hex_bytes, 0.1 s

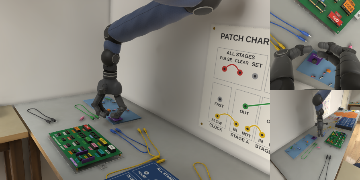R -95 454 1048, -1 100 -1, -92 0 39, 13, tips 0 -18 159, 15 17 160, -15 17 160. Camera 507, 1 30 95, 100 -4 0

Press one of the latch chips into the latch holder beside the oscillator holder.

6D387181A80780C928EA0800800800800800800800800800
